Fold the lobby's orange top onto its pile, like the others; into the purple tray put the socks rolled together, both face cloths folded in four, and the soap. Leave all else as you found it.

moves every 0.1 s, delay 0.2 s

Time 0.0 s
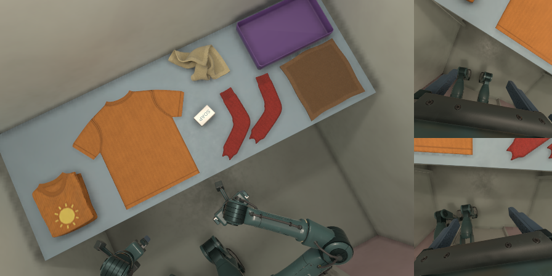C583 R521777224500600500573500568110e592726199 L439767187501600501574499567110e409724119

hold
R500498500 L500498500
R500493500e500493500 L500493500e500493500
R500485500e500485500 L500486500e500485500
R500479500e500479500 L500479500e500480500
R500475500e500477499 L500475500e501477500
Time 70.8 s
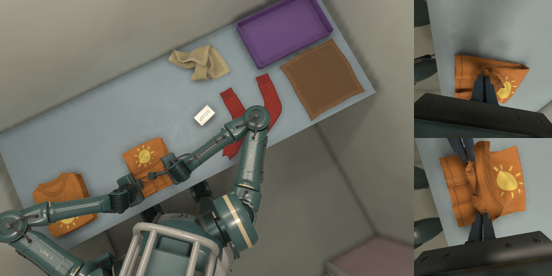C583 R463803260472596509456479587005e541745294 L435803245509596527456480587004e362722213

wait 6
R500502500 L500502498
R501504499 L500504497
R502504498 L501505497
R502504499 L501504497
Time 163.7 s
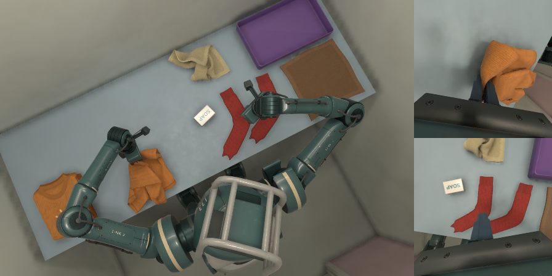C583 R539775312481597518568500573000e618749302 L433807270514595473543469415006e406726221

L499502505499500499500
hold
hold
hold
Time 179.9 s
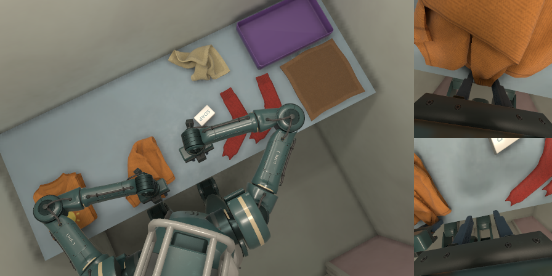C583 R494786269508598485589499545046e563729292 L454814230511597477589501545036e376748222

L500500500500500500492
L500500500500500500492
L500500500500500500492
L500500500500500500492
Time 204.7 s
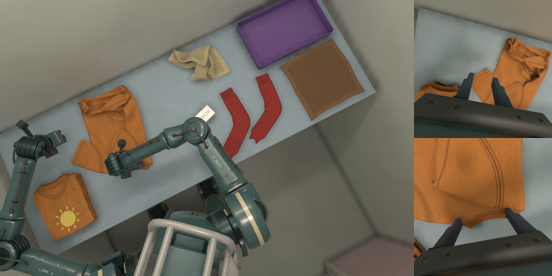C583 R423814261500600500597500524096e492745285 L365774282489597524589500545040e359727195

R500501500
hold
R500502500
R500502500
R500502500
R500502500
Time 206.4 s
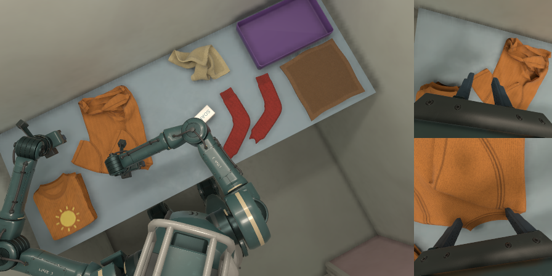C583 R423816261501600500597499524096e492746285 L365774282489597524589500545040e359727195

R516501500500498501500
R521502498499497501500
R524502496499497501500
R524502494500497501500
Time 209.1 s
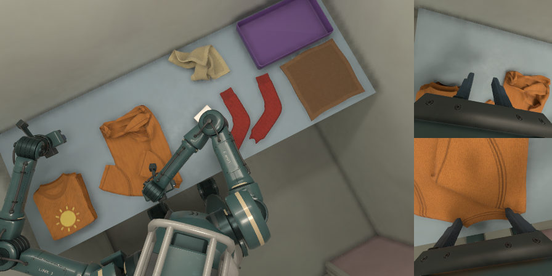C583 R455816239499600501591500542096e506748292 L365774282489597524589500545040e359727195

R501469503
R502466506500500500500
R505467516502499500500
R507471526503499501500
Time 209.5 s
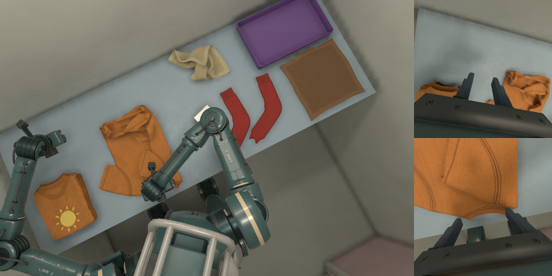C583 R456804240499600500591501542096e508742293 L365774282489597524589500545040e359727195

R511474535503499501500
R513477542503499501500
R514481546503499501500
R513484546503499501500
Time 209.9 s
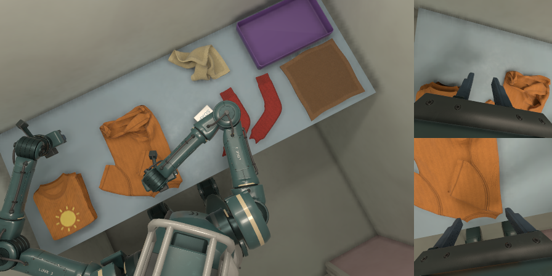C583 R460792254497600504590501543096e521734297 L365774282489597524589499545040e359727195

R512487545504499501500e537487502
R511490543505499502500
R510492543506500502500
R510493543506500502500
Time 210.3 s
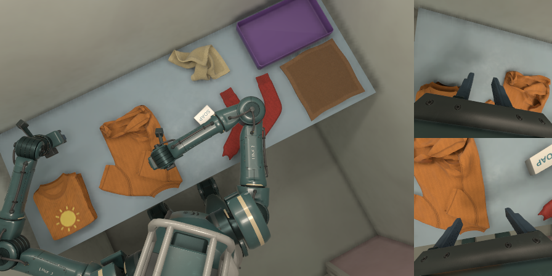C583 R466786273495599509589501545096e537729298 L365774282489597524589500545040e359727195

R510494544506500502500
R509495544505500503500
R508496542505501503500
R508497537505501502500
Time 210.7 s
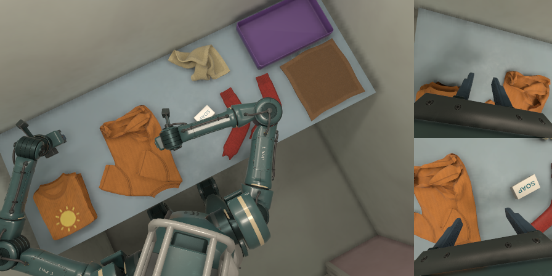C583 R470783292491598517589501545096e548729297 L365774282489597524589499545040e359727195

R506498529504500501500
R504500521503500501500
R502500511
R501500503
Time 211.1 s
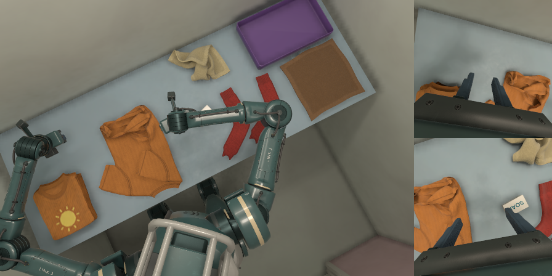C583 R473782305489597522590500545096e554730295 L365774282489597524589500545040e359727195

hold
hold
R497501490498500499500 L509503500500501500540
R493501478497500499500e489495502 L518506501501502501540
R490502467496501498500 L526509501502504501540e500502501
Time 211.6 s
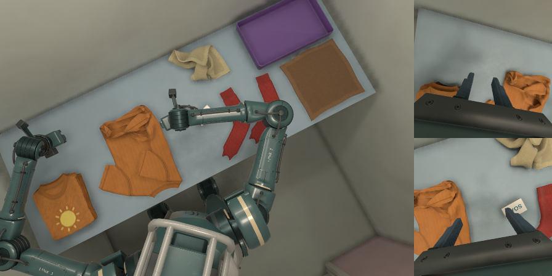C583 R474782306489597522590500544096e553730296 L365774282489597524589500545040e359727196

R489503461495501497500e479500505 L531511501502504501540
R488506458494501497500e476505505 L534513501502504501540
R489509459493502497500e473504503 L534516501502505501540
R489508459493502497500 L534515501503505501534
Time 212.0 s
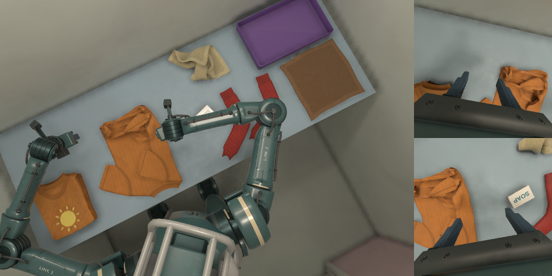C583 R469783291492598516590500543096e545729297 L377778283488596527591500540071e359728197

R489508460494501497500 L534515501503505501500e504504510
R490509460494501497500 L533516502502504501500
R490510460494502498500 L533517502
R489513459494502498500 L534519501500501500500
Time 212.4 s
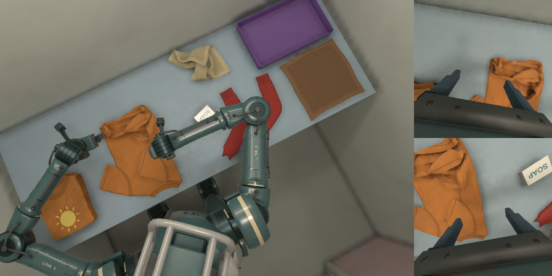C583 R464787274497600507591500541096e533730298 L392784283489594531594500534107e361731202

R489515458494503498500 L535518501
R489518458494504498500 L534519502
R490521460494504498500 L532521502
R492524466494503498500 L526524502e511510516
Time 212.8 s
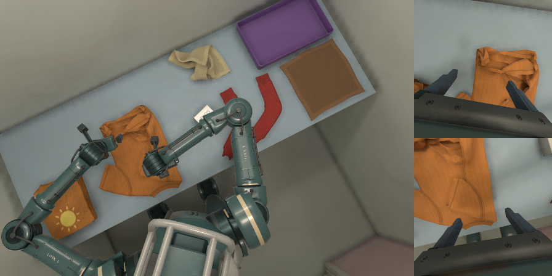C583 R459793256501600499593500537096e519736297 L407792284489594532595500532110e366735210

R494526474494503499500 L519525501e509510512
R497528484496502499500 L512526501e507513508
R498529491 L508527502e505513505
R499525496 L504524501
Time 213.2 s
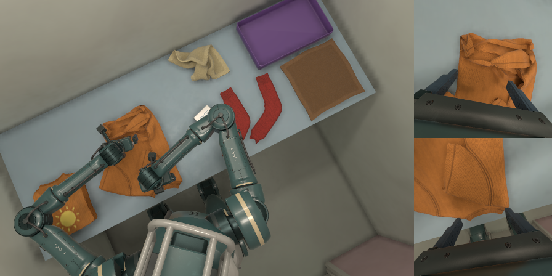C583 R456804243503600491595500532096e511744294 L417803285489594531595500532110e370740216

R499519498 L502518500
R500511500 L500509500
hold
hold
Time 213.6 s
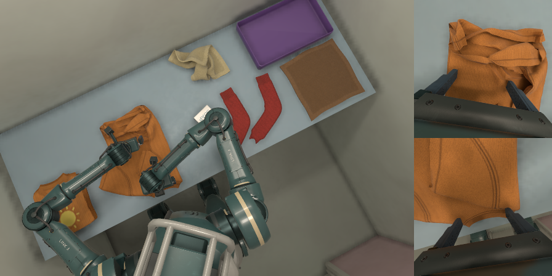C583 R455814241504599490595500532096e510749293 L419812285489594531595500533110e371744217

hold
R500500500 L500500500
R500501500
R500502499
R500502499
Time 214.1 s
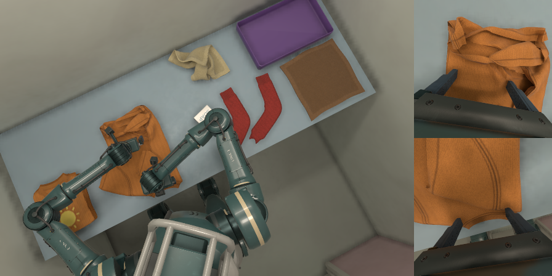C583 R456814241504599490595500532096e511749293 L419812285489594532595500532110e371744217

R500502500
R500503500
R500503500
R500502500
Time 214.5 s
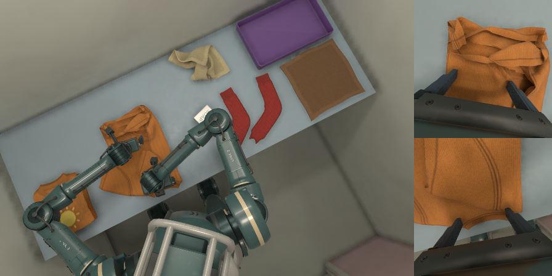C583 R456815241504599490595500532096e510750293 L419812285489594531595500532110e371744217

R500502500
hold
R500502500
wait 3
L499500504
L497500509501500500500
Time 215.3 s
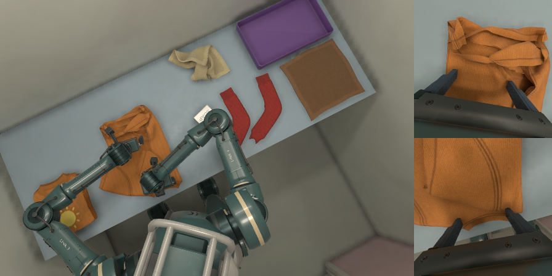C583 R456816241504599491595499532096e510750293 L419812285489594531595500532110e371744217

R500502500 L496500514
L494500518
L494500519
L494500519
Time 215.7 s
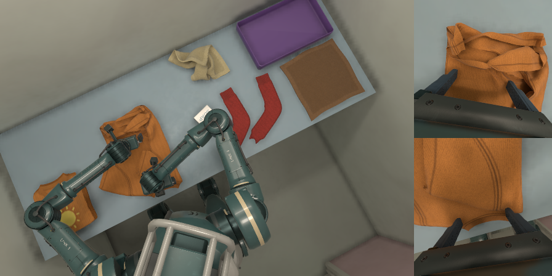C583 R456816241504599491595499532096e510750293 L417812290489594532595500532110e373744219

L494500519
L494500519
L494500519501501500500
L494500519e508497509
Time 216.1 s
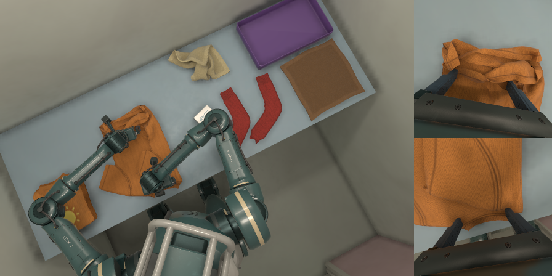C583 R456816241504599491595499532096e510750293 L415812298489594532595500532110e376745222

L494500519
L494500519501500501500
L494500520
L493500520502500500500
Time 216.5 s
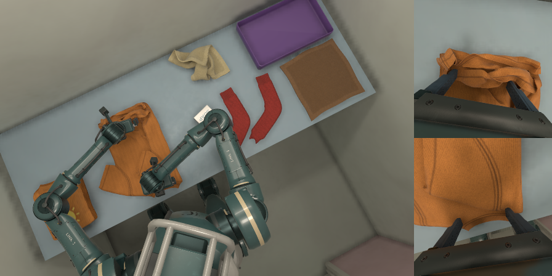C583 R456816241504599491595499532096e510750293 L412812306489594533595500532110e380745226

L494500519502500500500
L494500519
L495500519502500501500
L494500519
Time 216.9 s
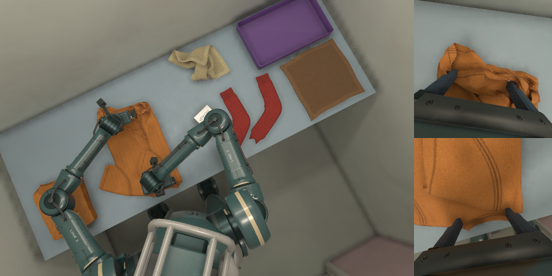C583 R456816241504599491595499533097e510750293 L410812314489593535595500532110e384746230

L494500518
L495500516501500500500
L496500512
L496500509501500501500
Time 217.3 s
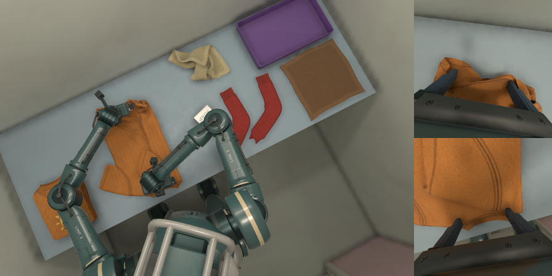C583 R456816241504599491595499533096e510750293 L407813322488592536595500532110e390747233

L498500505501500501500
hold
hold
hold
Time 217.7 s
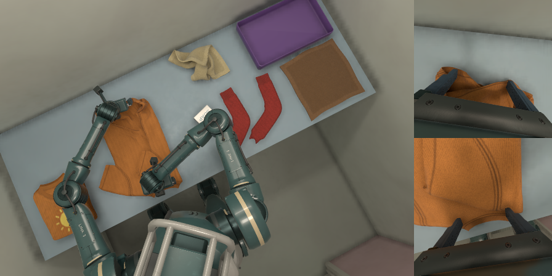C583 R456816241504599491595499533096e510750293 L406812326488592537595500532110e392747234

hold
L497501507501500500500
L494502515502500500500
L491501524503500501500
L489499529504499502500
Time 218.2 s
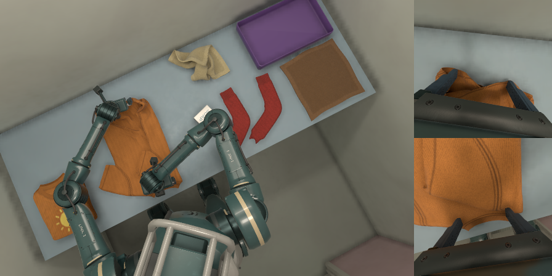C583 R456816241504599491595499533096e510750293 L405813328487591538595500532110e394748236

L491496524504499502500
L494492515504500501500
L494480504
L495470496500500500500e480480495
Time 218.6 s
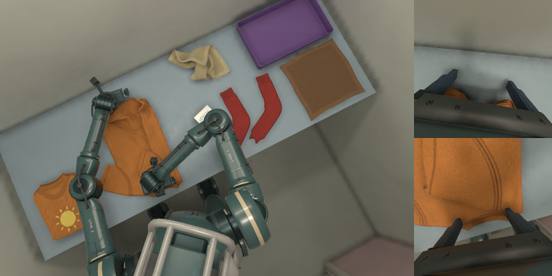C583 R456816241504599491595499532096e510750293 L401812337485589543595500533110e405749240

L495469490498499500500
L496474487497499499500
L495478484497499499500
L495479481497499499500
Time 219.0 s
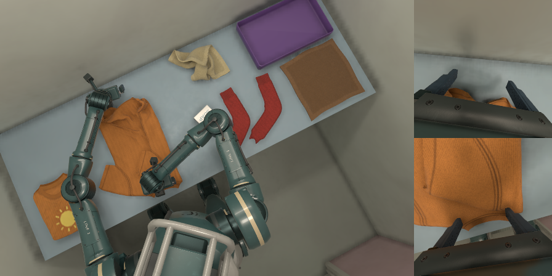C583 R456816241504599491595499533096e510750293 L399800335485589542594500533110e396741238

L495480477497499499500
L494481474497499498500
L494483472497499498500
L494484471497498499500
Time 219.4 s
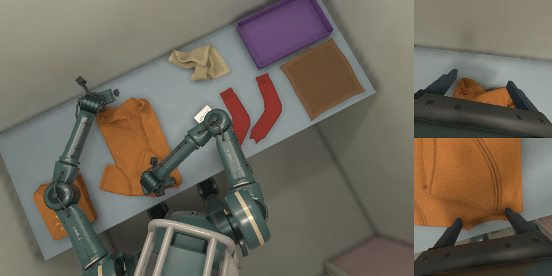C583 R456816241504599491595499532096e510750293 L397791326486591539594500534110e385736231

L493486471497498499500
L491487471497499499500
L490489472496499498500
L490490473496498498500e485492483
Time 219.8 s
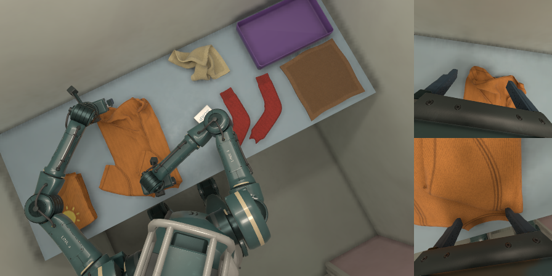C583 R456816241504599491595499533096e510750293 L394784314487593535593500536110e375732222

L489491475497497499500e486490482
L487492474497497499500
L485493474496497498500
L484493474496497498500
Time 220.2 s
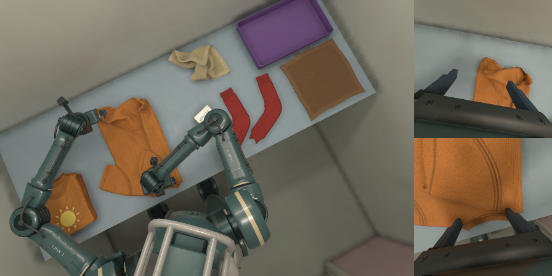C583 R456816241504599491595499532096e510750293 L389780302487594530592500539110e368729214

L485495476497497499500
L486496479498497499500
L489497484498498499500
L492499488498498499500
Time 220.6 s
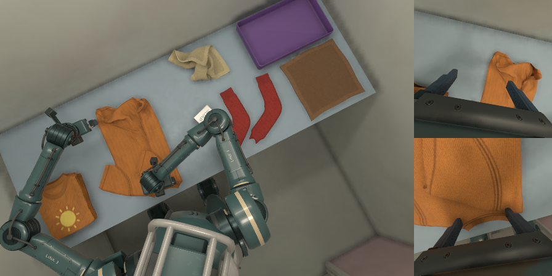C583 R456816241504599491595499533096e510750293 L383777291488596525590500543110e363728206

L495500494
hold
hold
hold
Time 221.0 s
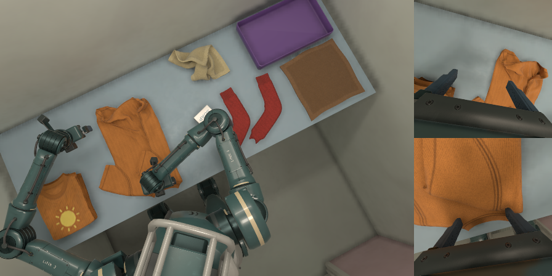C583 R456816241504599491595499532096e510750293 L379776287489597523589499545110e362728203

R500491501500500502500 L501502503500500501460
R500479504 L502505506501500501460
R499469512502498502500 L503508509501500501460
R497464522504494503500 L504509510501500500460
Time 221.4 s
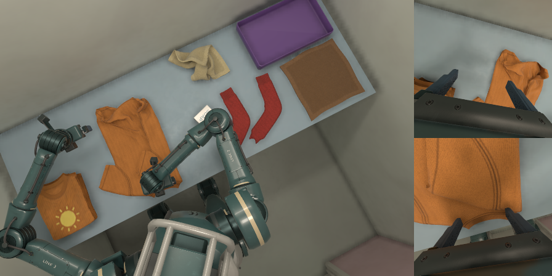C583 R456811242503600491595500533096e511748293 L380777288488596524589500545098e362728204

R495466533505492503500 L505510511501501500460
R495472539506490502500 L504510511502501501462
R495480540506488502500 L503510512
R496488537506486501500 L504510511501500501500
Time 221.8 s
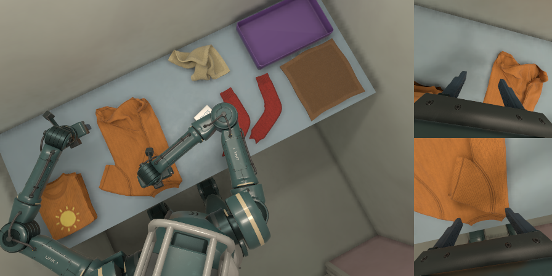C583 R454797254499600498590501543096e516738296 L381781293487596526589500545062e364730207

R496492535505485501500 L504511511502500501500
R496492534505484501500e510490502 L503511511502500501500
R497493533505484501500e509489501 L502510510501500501500
R497494533505484500500 L503510510501500501500e505502508
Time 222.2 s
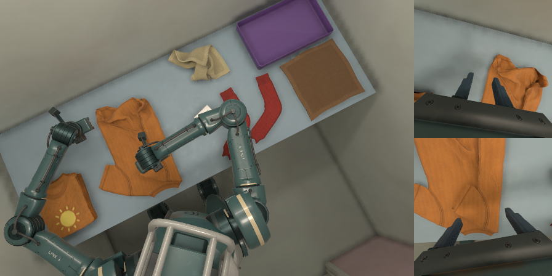C583 R452792270497600505578499562096e522734297 L383786298486595528589500545042e366733211

R497496533505485500500 L503511511502500501500e505501507
R496496533505485501500 L503510511e506502509
R495498532505484501500 L503511510501500501500e506506508
R493498532505484501500 L502511510
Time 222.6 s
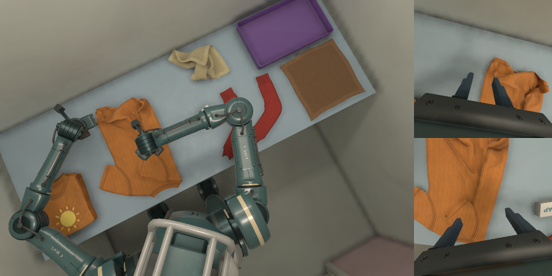C583 R451790284495599511562495578096e526731298 L384791302485594529589500545042e369734215

R491500533506484500500 L502511510501500500500
R490502533506484499500 L502510511502500500500
R490506533505484499500 L502511511
R489508533505485499500 L502512510501500501500
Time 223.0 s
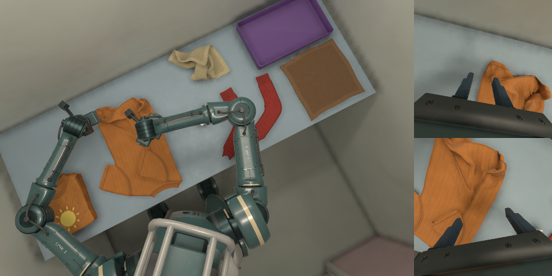C583 R448790299491598517541488590096e526731298 L385795307484594531589500545042e371737218

R489511534505485498500e490501499 L502512510
R488513534505484498500 L501511510501500501500
R487514531505485499500 L501510509
R488514528504487499500 L501510508501500500500
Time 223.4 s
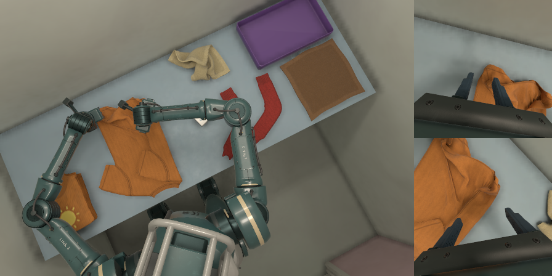C583 R443794314489597521519481596096e523733297 L386800311483593532589501545042e375739222

R491511522503490499500 L502507506
R494509515503493500500 L501505504501500501500
R496504507 L500502502
R499501502 L500501501
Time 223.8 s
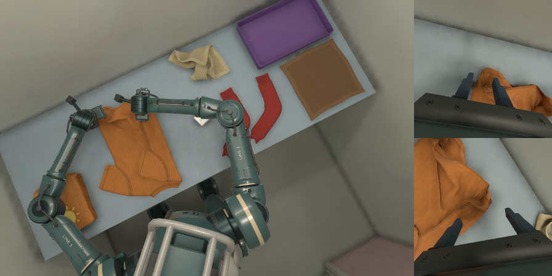C583 R439799323487596524503477597096e519736297 L386804314483593533589501545042e377741224

R500500501500500500500
hold
hold
R500500499500500500460
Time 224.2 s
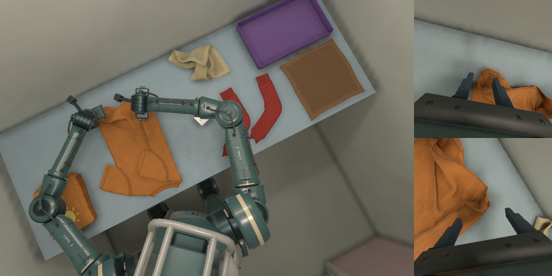C583 R439800324487596524503476597096e518736297 L386804314482593533589501545042e377741224

R499502500500500500460 L500502500
R499504502500500499460 L500504501
R499506502500500499463 L500506501
R499506502 L499506501
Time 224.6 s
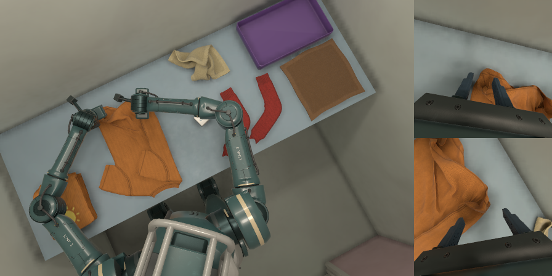C583 R439801325487596524502476597076e518737296 L386805314483593533589501545042e377742224

R499505502 L499506501500500499500
R499505502 L500506502
R500506501 L500506502
R500506501 L499505501
